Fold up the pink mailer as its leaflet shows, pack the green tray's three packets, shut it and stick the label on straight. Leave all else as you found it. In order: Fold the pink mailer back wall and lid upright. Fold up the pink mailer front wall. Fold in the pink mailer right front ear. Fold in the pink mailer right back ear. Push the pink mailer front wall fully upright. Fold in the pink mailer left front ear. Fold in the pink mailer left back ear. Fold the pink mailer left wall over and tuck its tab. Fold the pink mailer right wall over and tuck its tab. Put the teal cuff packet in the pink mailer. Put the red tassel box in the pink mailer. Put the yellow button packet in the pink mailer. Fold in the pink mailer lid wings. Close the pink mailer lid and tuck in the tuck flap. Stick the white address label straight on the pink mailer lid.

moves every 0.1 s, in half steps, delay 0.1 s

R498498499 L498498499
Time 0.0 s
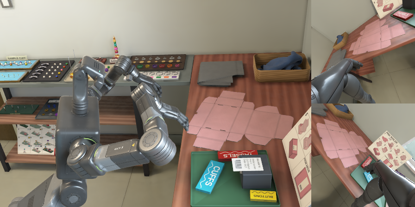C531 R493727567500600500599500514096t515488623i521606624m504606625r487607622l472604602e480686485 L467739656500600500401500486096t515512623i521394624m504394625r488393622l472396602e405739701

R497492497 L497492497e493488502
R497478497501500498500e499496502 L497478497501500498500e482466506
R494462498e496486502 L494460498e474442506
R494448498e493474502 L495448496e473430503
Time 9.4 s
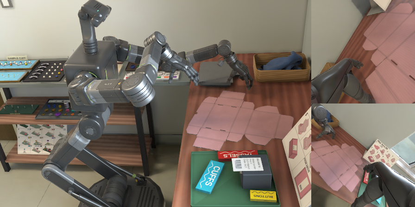C531 R510696611500600500598500483096t515488623i521606624m504606625r487607622l472604602e466661539 L588750686495598519414486548096t515512623i523394624m506394625r489460582l478458589e497715706

Lr500500498l500500492
R500498500504500501500 Lr500500497l500500495
R508494499525506508500
R520490499547512516500 Lr500500498
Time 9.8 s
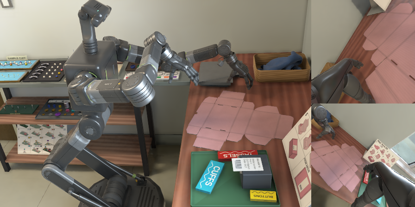C531 R510696611500600501599500483096t515488623i521606624m504606625r487607622l472604602e466662539 L588750686495598519414486548096t515512623i523394624m506394625r490460569l479461562e497715706

R527488497561514521500 Lr500500499
R528490498563514522500
R525490498563514522500
R524490502564514521500
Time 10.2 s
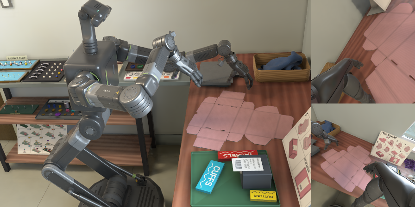C531 R515694612489592537595521478096t515488623i521606624m504606625r487607622l472604602e463670532 L588750686495598519414486548096t515512623i523394624m506394625r490460566l478461560e497715706

R524492502564514521500 L497498500
R524494502563514522500
R523496501563514522500
R523496504563514522500
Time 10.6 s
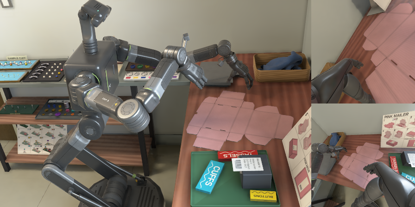C531 R520692614482569571590541482096t515488623i521606624m504606625r487607622l472604602e459682527 L588750686495598519414486548096t515512623i523394624m506394625r490460566l478461560e497715706

R523496504563516522500
R523496507563516522500
R522496508563514522500
R521496510564514521500
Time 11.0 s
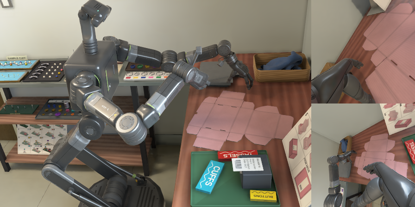C531 R525689615484523596579561498096t515488623i521606624m504606625r487607622l472604602e455695525 L588750686495598519414486548096t515512623i523394624m506394625r490460566l478461560e497715706

R521496510564514521500
R519498511563514522500
R521498513563514522500e489568519
R519496514563514522500e489570528
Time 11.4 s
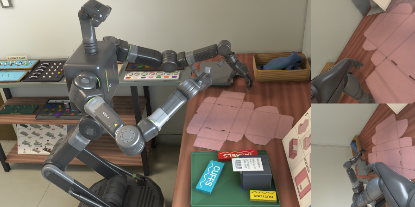C531 R530687617493478597570568520096t515488623i521606624m504606625r487607622l472604602e452709527 L588750686495598519414486548096t515512623i523394624m506394625r490460566l478461560e497715706

R519494514563514522500
R518494518563514522500
R518494518563516522500
R518492518563516522500
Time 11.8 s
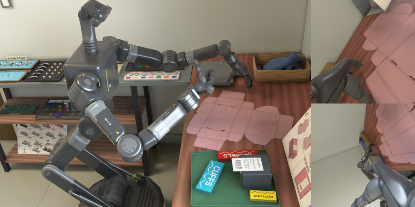C531 R536685619509438578563564544096t515488623i521606624m504606625r487607622l472604602e450724534 L588750686495598519414486548096t515512623i523394624m506394625r490460566l478461560e497715706

R518492518563514522500
R517492517558512521500
R509494511538508514500
R502496504515504505500
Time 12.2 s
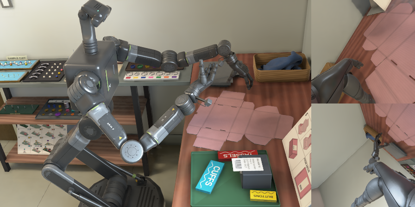C531 R541683622527414544559550563096t515488623i521606624m504606625r487607622l472604602e449740549 L588750686495598519414486548096t515512623i523394624m506394625r490460566l478461560e497715706

hold
hold
hold
hold
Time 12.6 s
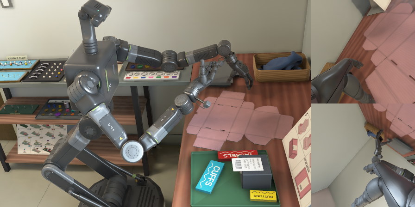C531 R541683622529412537560548565096t515488623i521606624m504606625r487607622l472604602e449742553 L588750686495598519414486548096t515512623i523394624m506394625r490460566l478461560e497715706

hold
R494494500
R494494500
hold
hold
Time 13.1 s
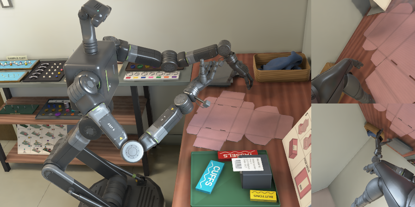C531 R541682622529412538560548565096t515488623i521606624m504606625r487607622l472604602e449742552 L588750686495598519414486548096t515512623i523394624m506394625r490460566l478461560e497715706

hold
R500496497505500504500
R505492494512498508500
R509486489518494513500
R513482485527492521500
R518480482535492527500
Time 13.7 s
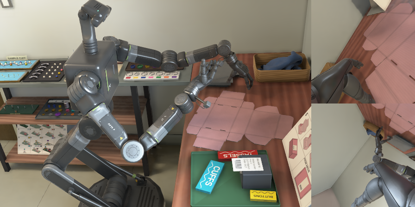C531 R542681621533411532556546569096t515488623i521606624m504606625r487607622l472604602e449742553 L588750686495598519414486548096t515512623i523394624m506394625r490460566l478461560e497715706

R524482478542490534500
R529486475548486539500
R533490473556484545500
R536496473563482549500
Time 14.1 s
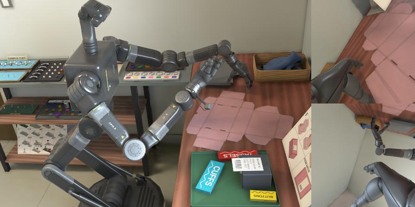C531 R548678616552415510541535584096t515488623i521606624m504606625r487607622l472604602e451740553 L588750686495598519414486548096t515512623i523394624m506394625r490460566l478461560e497715706

R538500474571480553500
R538506477575478557500
R537512482581474562500e519486506
R535518490586474563500e520484504
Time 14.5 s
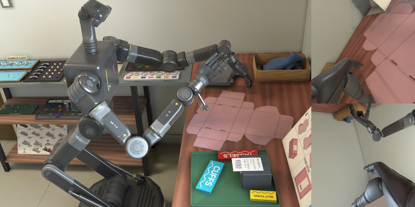C531 R558680609580442484521501598096t515488623i521606624m504606625r487607622l472604602e454739555 L588750686495598519414486548096t515512623i523394624m506394625r490460566l478461560e497715706

R530524499590474564500e520484507
R525530508593474567500e519486511
R517532517594474568500e519486511
R510532525597476571500e519484511
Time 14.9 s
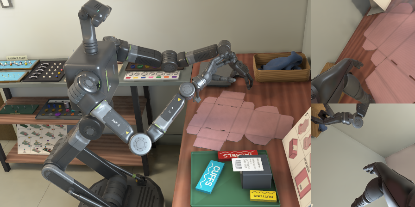C531 R565687609598496480515449585096t515488623i521606624m504606625r487607622l472604602e458736557 L588750686495598519414486548096t515512623i523394624m506394625r490460566l478461560e497715706

R503534534596478572500e521482510
R498544536589486577500e520480507
R499576523570500584500e520478501
R498606496539516584500e518474494
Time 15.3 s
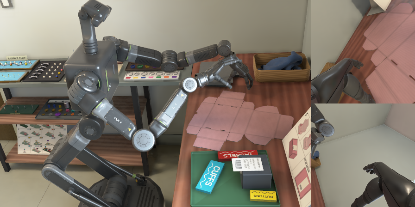C531 R567695615590543506536419547096t515488623i521606624m504606625r487607622l472604602e462732559 L588750686495598519414486548096t515512623i523394624m506394625r490460566l478461560e497715706

R492622472514526578500e515474486
R483620456504532572500e513474485
R472608447498534567500e512474486
R465596443496536563500e510474488
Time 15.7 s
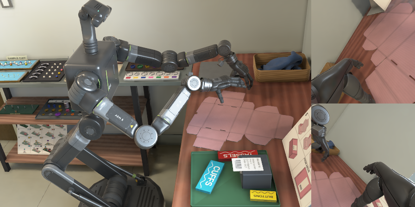C531 R564722613550586512584448517096t515488623i521606624m504606625r487607622l472604602e465728557 L588750686495598519414486548096t515512623i523394624m506394625r490460566l478461560e497715706

R457580442494538556500e510476488
R453568441491538550500e509478489
R453554444489536543500e508478491
R455542448490534536500e508480494
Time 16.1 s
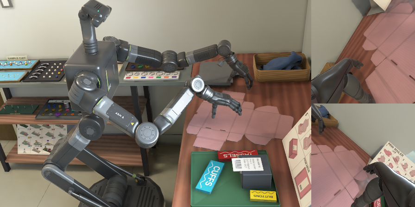C531 R555740601514599501599486494096t515488623i521606624m504606625r487607622l472604602e467723554 L588750686495598519414486548096t515512623i523394624m506394625r490460566l478461560e497715706

R457532455491530532500e507484495
R463524460491526526500e505486497
R469514468493520520500e505488497
R476510476493516515500e504492498
